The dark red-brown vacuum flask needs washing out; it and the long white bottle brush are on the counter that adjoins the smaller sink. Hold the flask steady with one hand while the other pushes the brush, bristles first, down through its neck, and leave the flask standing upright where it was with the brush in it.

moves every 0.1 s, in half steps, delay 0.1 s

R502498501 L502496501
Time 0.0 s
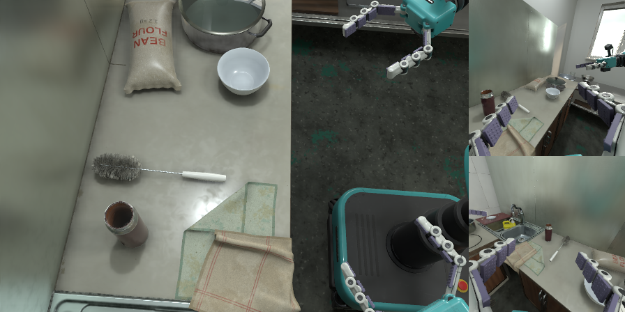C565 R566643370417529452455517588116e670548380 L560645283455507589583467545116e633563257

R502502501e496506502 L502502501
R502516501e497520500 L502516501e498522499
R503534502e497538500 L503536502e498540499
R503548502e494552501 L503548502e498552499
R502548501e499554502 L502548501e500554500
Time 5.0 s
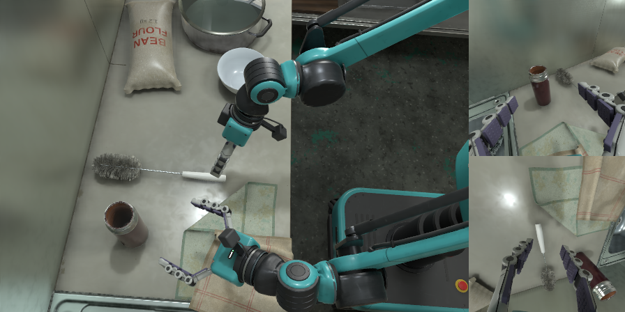C565 R502707344472595484465474410059e610596366 L479692299418537544544491589116e601599278

R487522501535468510500 L459530512487482498500
R490520500532470511500 L463528510488484499500
R494516501526476509500 L473522510491486499500
R496512502520480507500 L478516506493488500500
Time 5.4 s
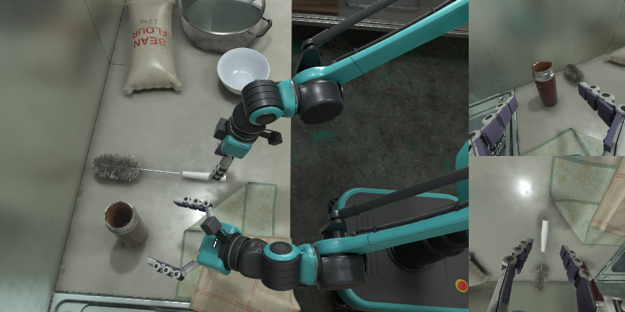C565 R499712344469595497484491402059e608600362 L472698301415541533535497594116e598604283

R499506502512488504500 L488508506
R499500502
hold
R502496501
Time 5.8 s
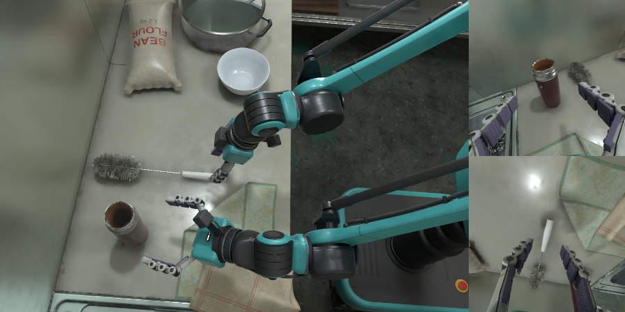C565 R498714344466594502493500400059e608601360 L468701302413542527530500595116e597606285

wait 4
R503494502 L504494501
hold
hold
hold
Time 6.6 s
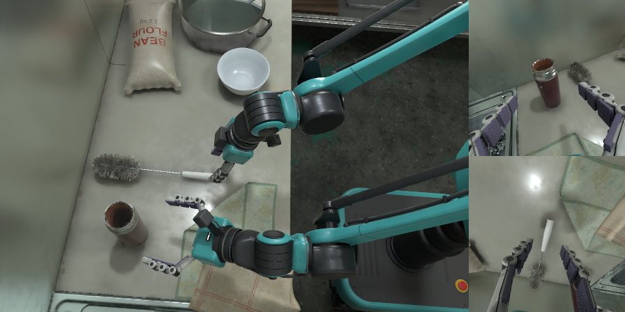C565 R499713344466594502493500400059e608601360 L469701302413542527530500595116e597606285

hold
R497512500 L486504505
R492530501500500500496 L469514512
R483550503 L450524518
R479562505500500500491 L438530522
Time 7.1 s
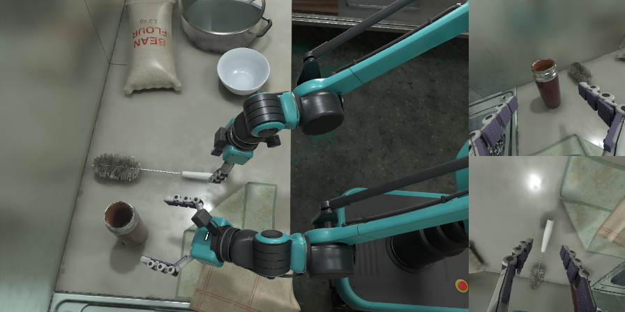C565 R498715344466594502493500400059e607602360 L467702302413542527530500595116e596608285

R478564504 L435530522
R480560503500500500496 L438528522
R483550503 L449522520
R488538503 L459516515500500500489
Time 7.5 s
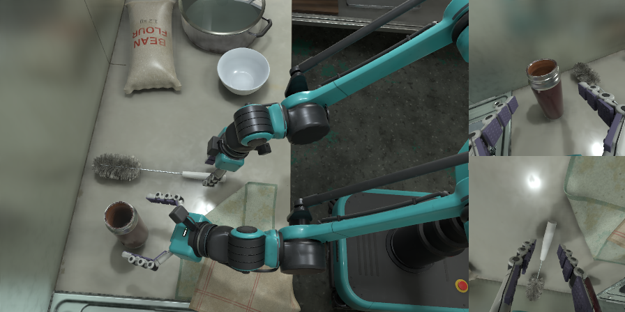C565 R494726344466594502493500400046e602612359 L456707306414542527530500595116e592618287

R493524503 L476510510
R496512502499500502460 L486504505500500500460
R500504500499500502460 L496500502500500500460
R500500500500500500465 L499498502500500500460
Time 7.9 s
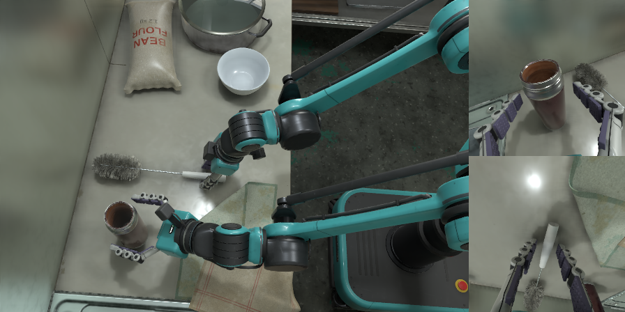C565 R492732345466594502493500400035e600617359 L450710307414542528530500595091e590625288

L502496501500500500460
L502496501500500500490
L502496501500500500490
R502498501 L502496501500500500490
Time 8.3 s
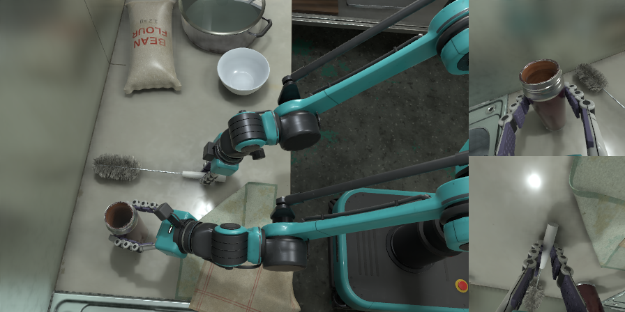C565 R492732345466594502493500400016e600618359 L450710308414542527530500595065e590626288

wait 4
R500474500493506500500
R501446498487512498500
R498408496478520496500
R499384492471526496500
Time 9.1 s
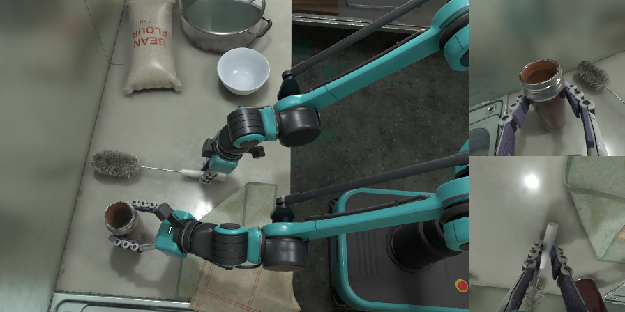C565 R492727344467595500489496401016e601616360 L450710307414543528530500595065e590625288

R494370488466530495500
R493366485464532496500
R487366483464532496500
R487368481464532496500
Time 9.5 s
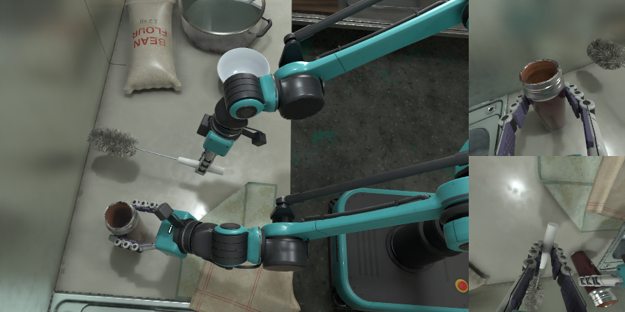C565 R491707342469594488472479407016e605605363 L450710308414542527530500595065e590626288

R482372477464532496500
R480378476462532495500
R478382476462534495500
R477386474462534495500
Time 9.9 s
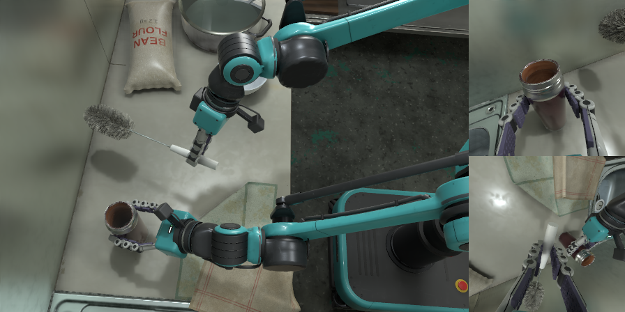C565 R488687338469591474454462420016e609598366 L450710308414542527530500595065e590626288

R475388472464534496500
R473394468464532496500
R471398469464532496500
R471402469462532495500
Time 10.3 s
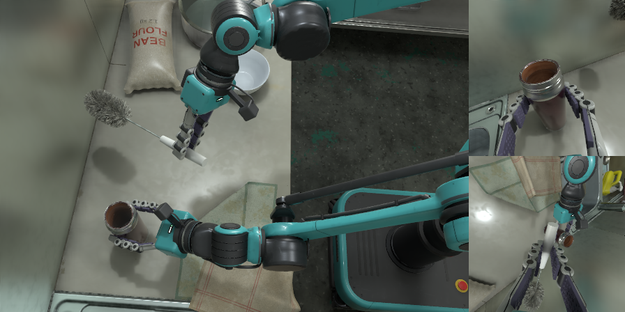C565 R483669334466586462439449439016e610595368 L450710308414542527530500595065e590625288

R471406469461534496500
R469410468461534496500
R467414467464534496500
R467416467464532496500
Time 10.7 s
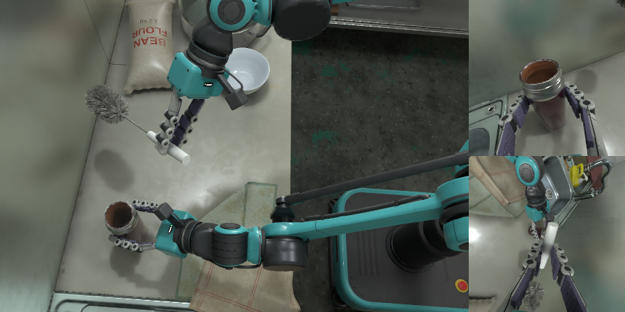C565 R478654328460578451428441465016e610595369 L450710308414542527530500595065e590625288

R467422467464532496500
R466426468464532496500
R468430469462534495500
R468432469462534495500
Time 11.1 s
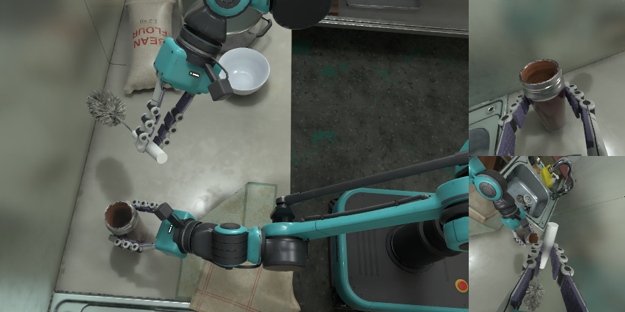C565 R472641323453568444421439491016e609596368 L450710308414542527530500595065e590625288

R468438469462534495500
R468442472464534496500
R468448472464534496500
R470450473464534496500
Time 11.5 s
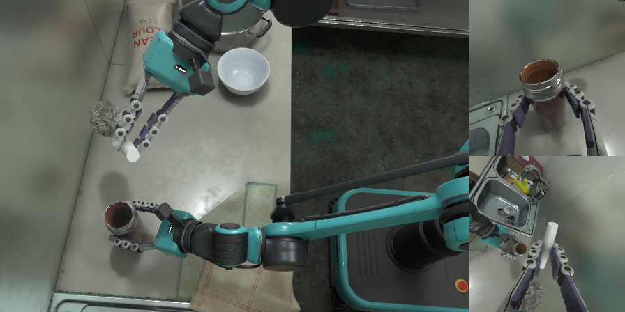C565 R466632318444558440420443519016e609598367 L450710308414542527530500595065e590625288

R472454475464532496500
R473458476464532496500
R474462478464532496500
R477466481464534496500
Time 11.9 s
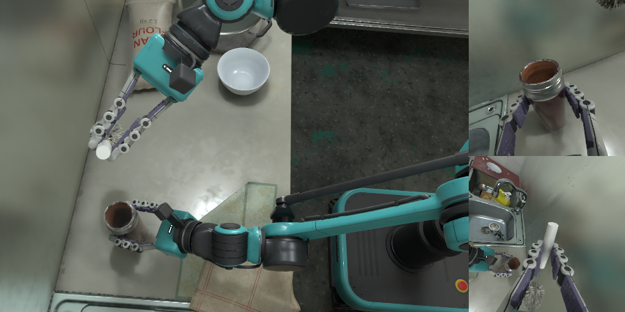C565 R460625313435547441424452545016e609597365 L450710308414542527530500595065e590625288

R478470482464534496500
R480476483463534493500
R482480487463534493500
R484484491463534493500
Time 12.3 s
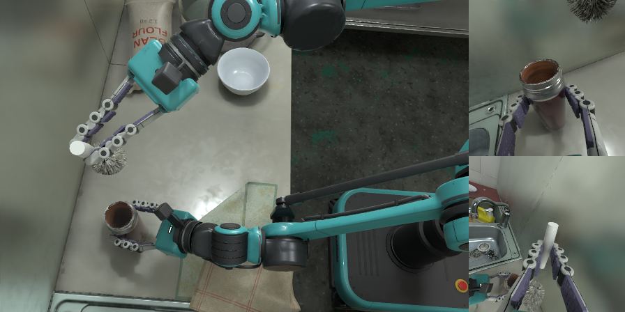C565 R456621310425537445434467567016e610596363 L450710308414542527530500595065e590625288

R487488493464534496500
R489490495465532494500
R492496497466530495500
R494498501469528495500
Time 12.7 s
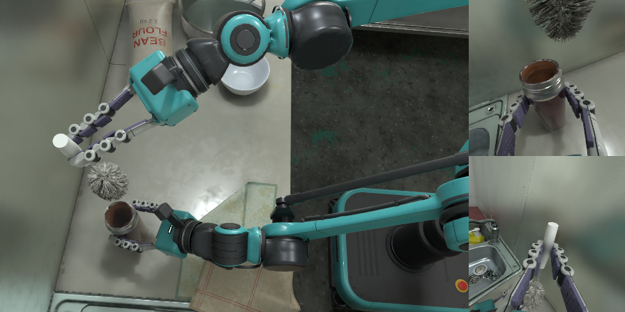C565 R453619309417529453448485584016e612594360 L450710308414542528530500595065e590625288

R499500502475524497500
R500500503481518496500
hold
R502498504494506498500
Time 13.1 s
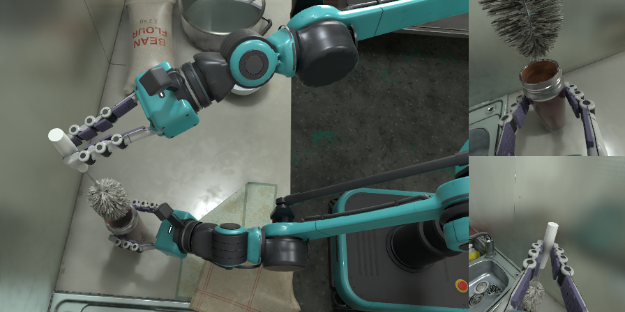C565 R453620309412525460459499591016e613593358 L450710308414542528530500595065e590625288

hold
hold
hold
hold
R504506501
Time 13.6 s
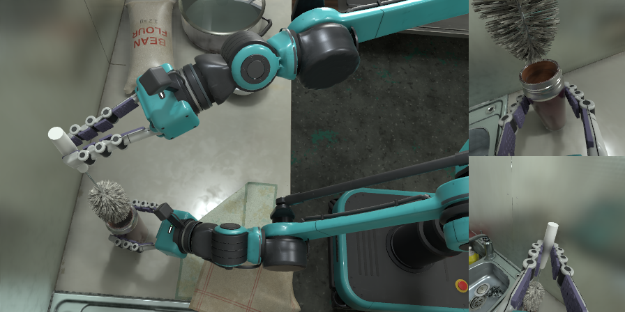C565 R453620309411525462460500592016e614593358 L450710308414542528530500595065e590625288

R504516501
R503528502
R503534502
R503538502
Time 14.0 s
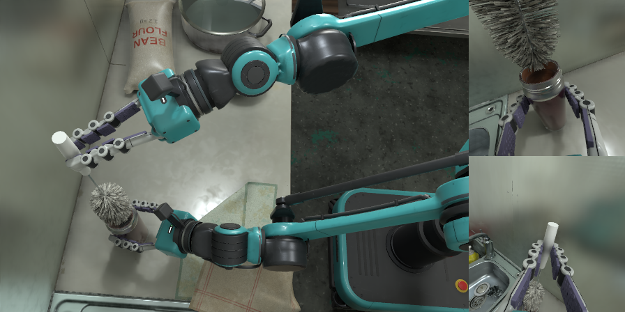C565 R453624309411525462460500592016e613593358 L450710308414542528530500595065e590625288

R503538502
R503540502
R502542501
R502552501
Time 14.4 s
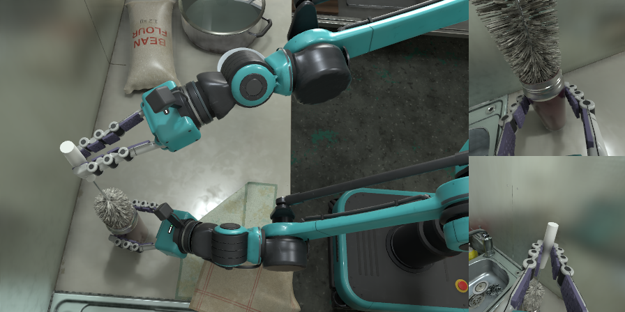C565 R453631309411524462460500592016e612594358 L450710308414542528530500595065e590625288

R502562501
R503574502
R503578502
R503580502
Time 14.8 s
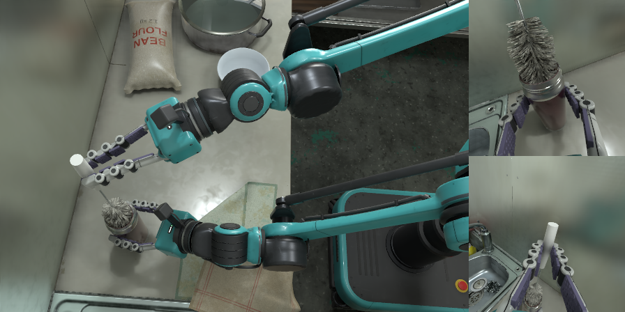C565 R453642309411524462460500592016e610598357 L450710308414542528530500595065e590625288

R503582502
R503582502
R503580502
R503566502
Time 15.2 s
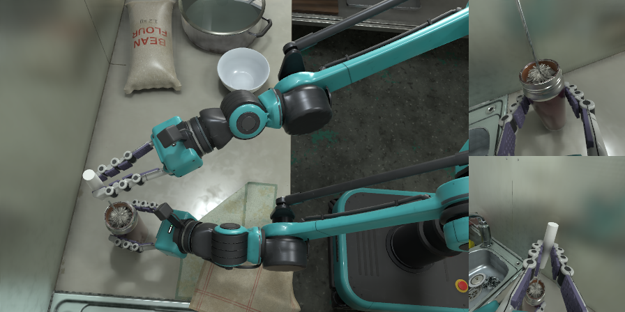C565 R453656309411524462460500592016e607603357 L450710308414543528530500595065e590625288

R504550501
R504530501
hold
hold
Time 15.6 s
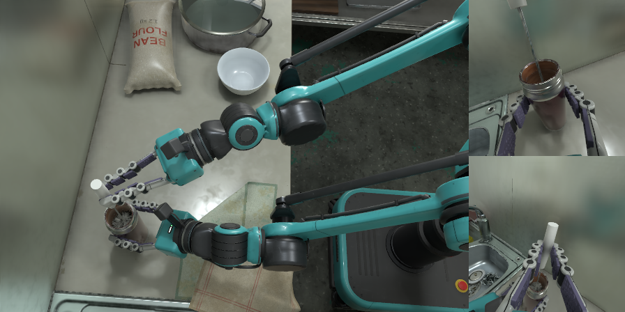C565 R453664309411524462460500592016e605608356 L450710308414543528530500595065e590625288

hold
hold
R503496502500500500540 L502496501499500502540
R505494504500500500540 L504494501499500502540
